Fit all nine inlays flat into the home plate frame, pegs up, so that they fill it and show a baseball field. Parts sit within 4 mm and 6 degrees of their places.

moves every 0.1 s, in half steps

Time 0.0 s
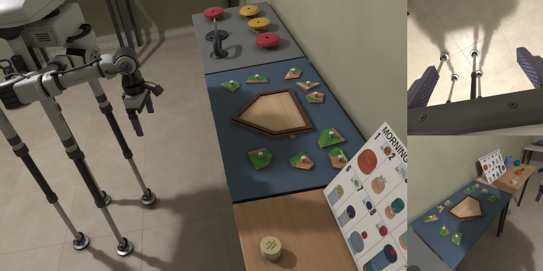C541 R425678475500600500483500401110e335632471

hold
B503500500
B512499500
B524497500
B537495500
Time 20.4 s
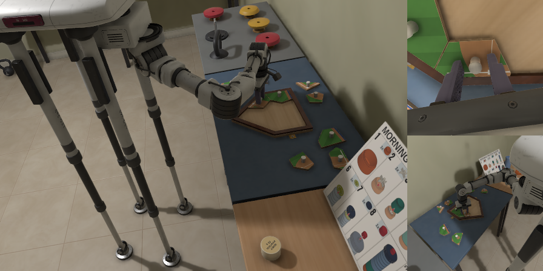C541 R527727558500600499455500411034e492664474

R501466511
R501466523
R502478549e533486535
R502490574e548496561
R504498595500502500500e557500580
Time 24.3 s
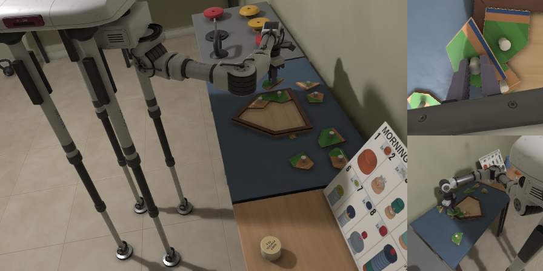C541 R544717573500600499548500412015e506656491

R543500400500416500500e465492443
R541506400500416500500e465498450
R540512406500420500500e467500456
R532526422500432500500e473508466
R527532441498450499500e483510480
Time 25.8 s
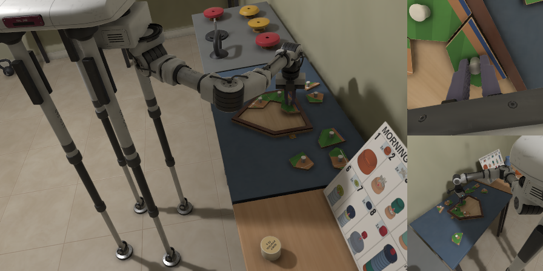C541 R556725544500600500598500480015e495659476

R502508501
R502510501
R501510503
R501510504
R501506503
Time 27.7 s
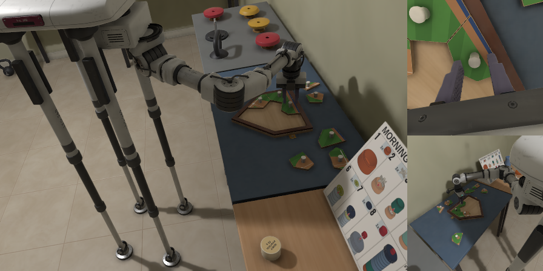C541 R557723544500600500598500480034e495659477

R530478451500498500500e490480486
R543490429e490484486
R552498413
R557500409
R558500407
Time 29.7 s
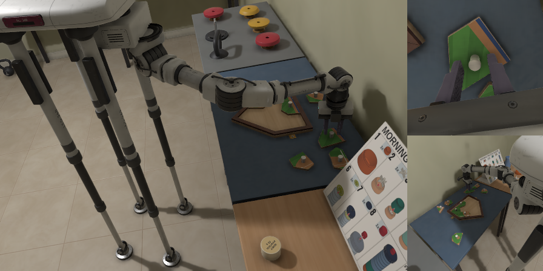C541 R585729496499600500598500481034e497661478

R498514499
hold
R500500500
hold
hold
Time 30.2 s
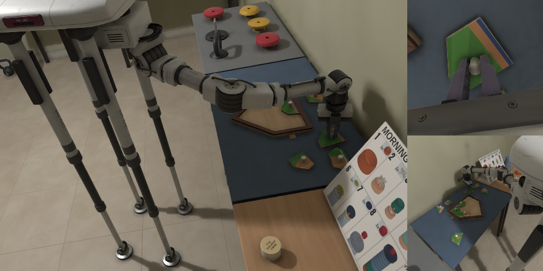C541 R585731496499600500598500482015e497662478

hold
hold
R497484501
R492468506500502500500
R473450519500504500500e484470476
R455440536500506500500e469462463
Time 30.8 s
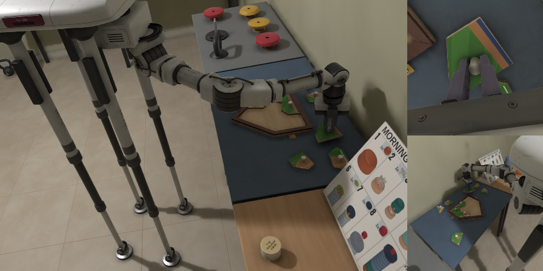C541 R581723499500600499598500480015e495658476

R436446551500508500500
R422462562500510500500
R417486566500512500500
R417508564501512503500e470502474
R428526557501510503500
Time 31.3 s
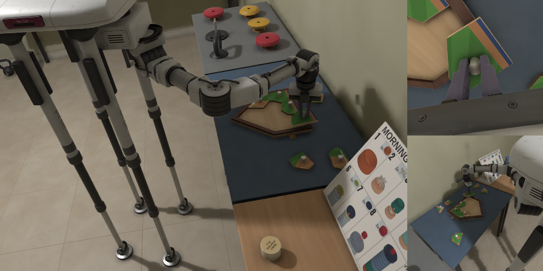C541 R562718515500600499595499470015e485655466

R442532547501508503500
R463532531
R483522516
R494512505
hold
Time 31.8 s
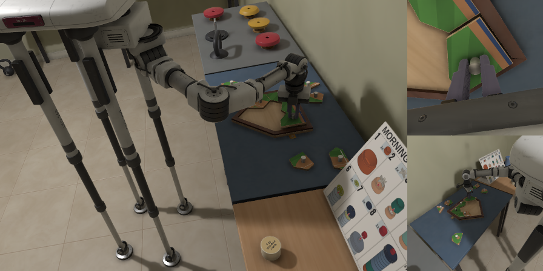C541 R555725520500600500595500468015e483658465

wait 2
R502500501
R502502501500502500500
R500504500
R500506500
R500506500
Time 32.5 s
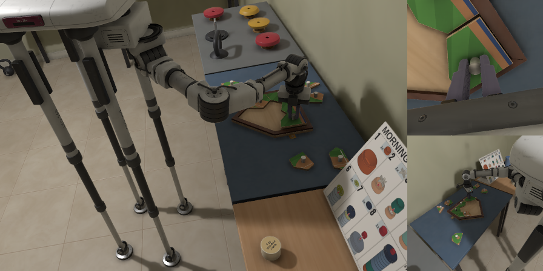C541 R555725520500600500594500467015e483659465

R500508500
R503510499
R503512499
R503508499
hold
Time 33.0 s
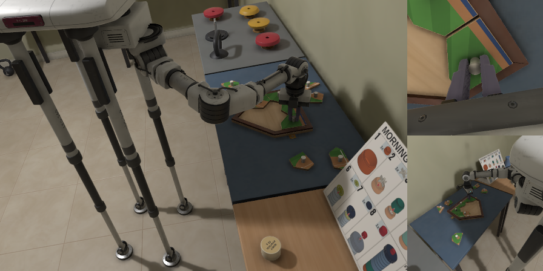C541 R555728520499600500594500467015e484660465

hold
R501500498500500500518
hold
hold
hold
hold
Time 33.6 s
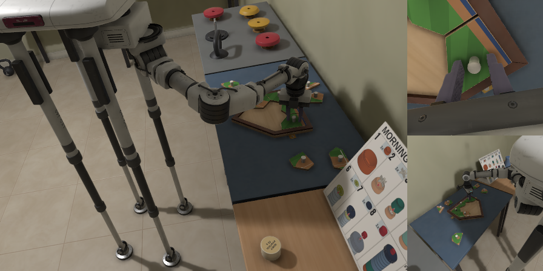C541 R556728520499600500595501467033e484660465

hold
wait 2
R499488502
R500476500e499484497
R505466491e501476498
R512466476
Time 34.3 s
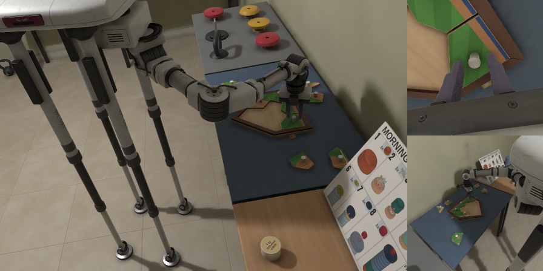C541 R556724519499600500595500467033e484657465

R525478453
R538490430500502500500
R546498414
R550498407e500494500
R551500403e503492503
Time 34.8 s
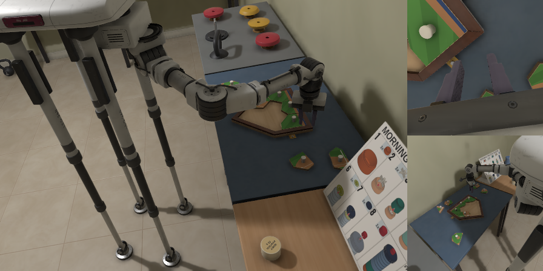C541 R565720501499600500594501467033e483656464

R553500403499502497500e514496510
R553500403e517500514
R552500405e527498521
R550502407500502500500
R547496414
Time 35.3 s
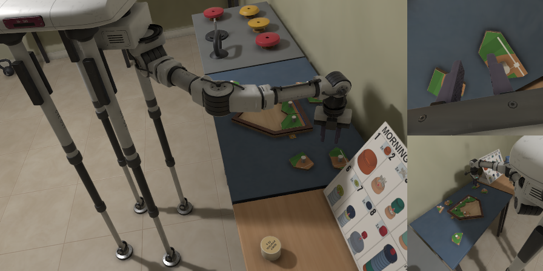C541 R579720475499600500594501465033e489656469

R535502433
R524506455
R513508477
R506508494
hold
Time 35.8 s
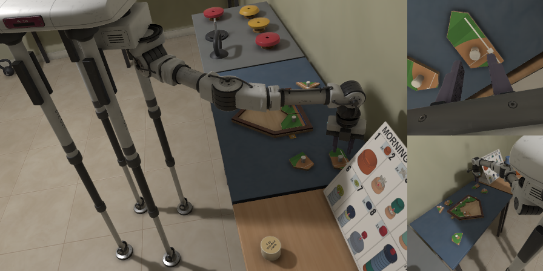C541 R584722464499600500594501465033e495657475

hold
hold
R500516500
R500532500499500497500
R500542500
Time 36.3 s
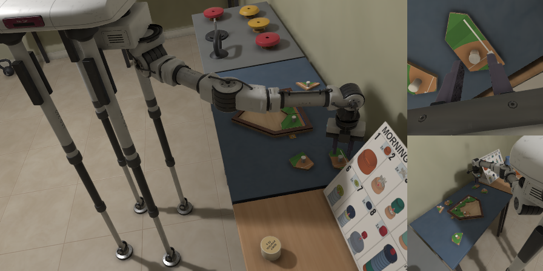C541 R584725464500600499594500465033e494659475

R500538500500500500466
R500526500
R500514500e499500504
hold
hold
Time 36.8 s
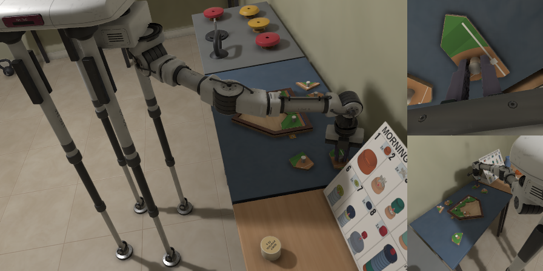C541 R584731464500600499594500465016e495661476

hold
hold
hold
R497486503500504500500
R491468508500510500500
R478448523500526500500
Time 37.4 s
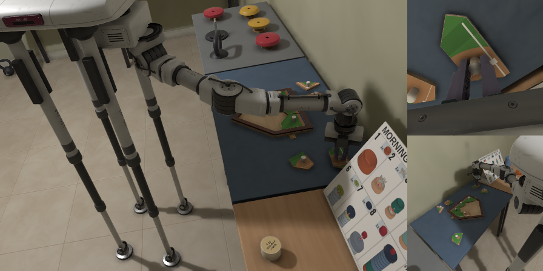C541 R583728465500600499592500462015e493660474

R462440541500546500500
R447446557500564500500e453470450
R435460568501576503500e449476455
R428480572501584503500e452486460
R429490574502586501500e458494468
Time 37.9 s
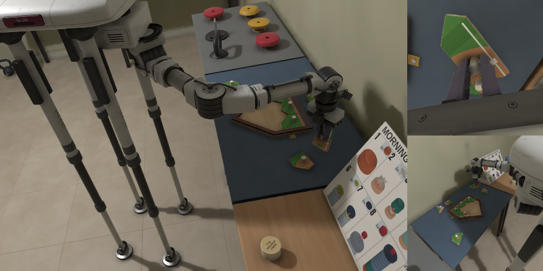C541 R570716480501600498556498417015e481653462

R426504576502586501500e462506474
R431498575502586501500e469502480
R428504576502584501500e474504483
R431500575502584501500e477504487
R429500574502586501500e482506490
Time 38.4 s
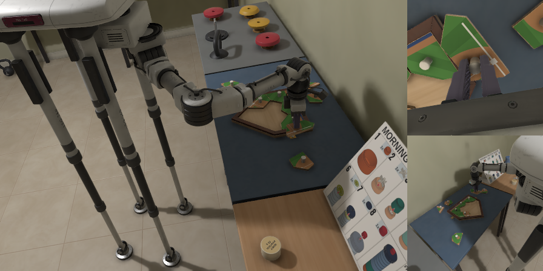C541 R551716500500600499481499402015e471654457

R431500575502586501500e484504491
R429510574502584501500e489510495
R434516572502582501500e494516498
R441524563502572501500e499522502
R453530550502558501500e501520503
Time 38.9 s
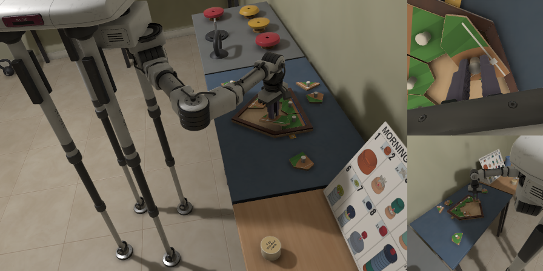C541 R534719519500600499419500441015e469657456

R472528531502538501500e501518503
R487520515500518500500e501516503
R494510505500506500500e501510503
R497504501e500500500
Re500498500
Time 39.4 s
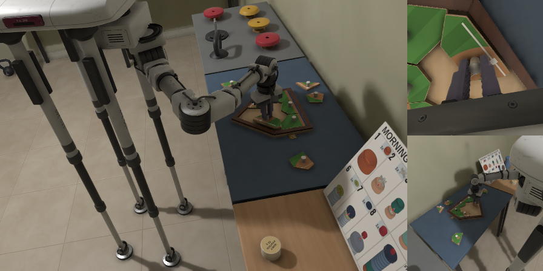C541 R530724523500600500410500456015e469660456

hold
hold
R501504498
R501510498
R501512498
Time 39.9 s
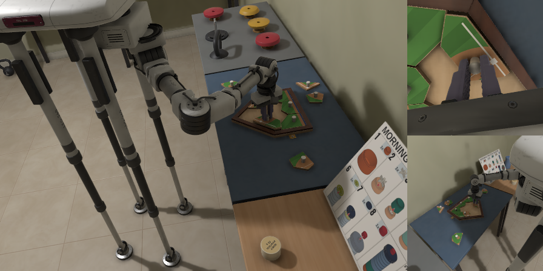C541 R530726523500600500410500456015e469661456

R501512498
R501510496
R499508496
hold
R500502500
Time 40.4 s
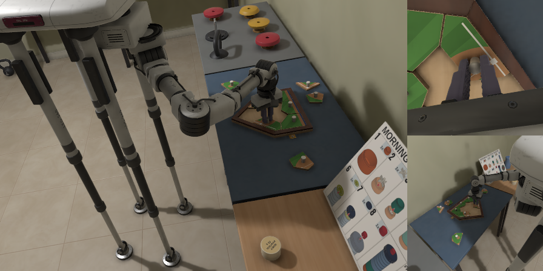C541 R530728522500600500410500456015e468662456

hold
hold
R500500500499500502519
hold
hold
hold
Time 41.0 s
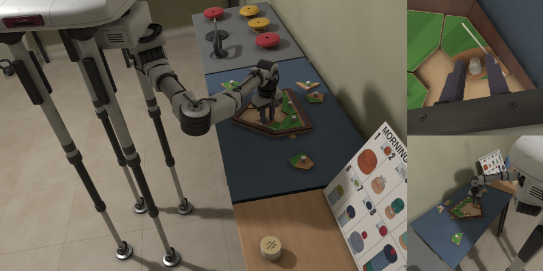C541 R530728522499600499410499456034e469662456

hold
hold
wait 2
R500488500
R500474500
R504466501
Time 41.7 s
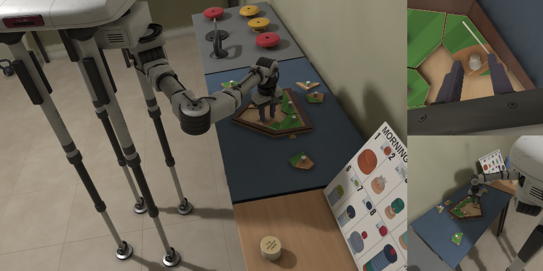C541 R530724522499600499410499456034e469661456

R511466505498498499500
R528476519500494500500
R550490534500492500500e553492531
R569498548500490500500e570492545
R582500559501486498500e578498558
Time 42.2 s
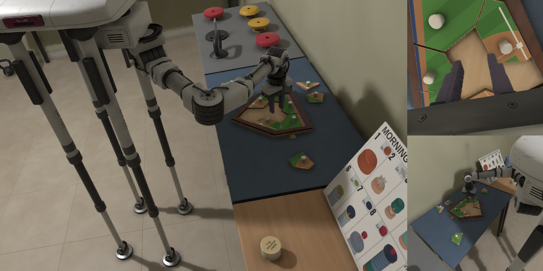C541 R542720531499600499413499450034e479658462

R590500561501484498500e580498567
R592500562500484500500
R592500562500486500500
R591500564501486498500
R589500563501484498500
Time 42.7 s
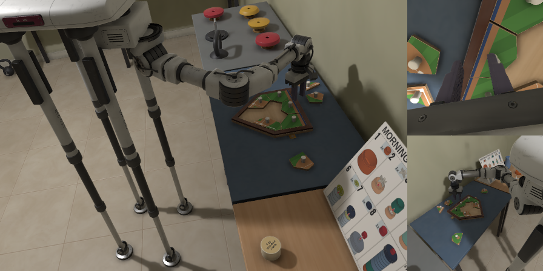C541 R566720547499600499421499438034e500659482

R590500561501484498500e554494588
R585500558501486498500e549492591
R576500551501488498500e542494588
R554504536501492498500
R533506521501496498500
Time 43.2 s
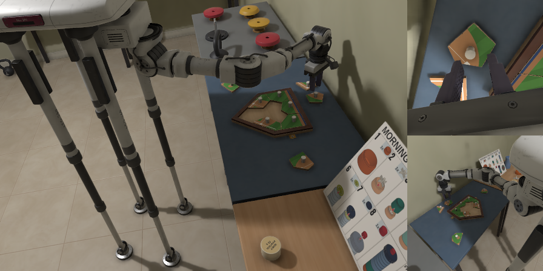C541 R585721560499600500428499430034e512657504

R516508509501498498500
R506506502
hold
hold
R500502500
hold
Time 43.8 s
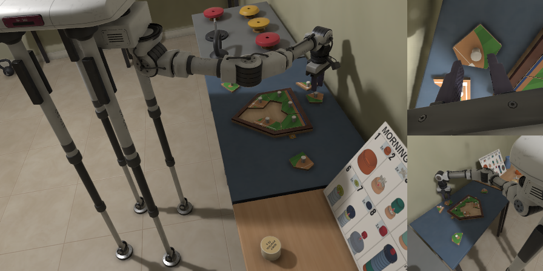C541 R586722560500600500429500430034e513658507

hold
hold
R498516499
R496532499498500499500
R498540499
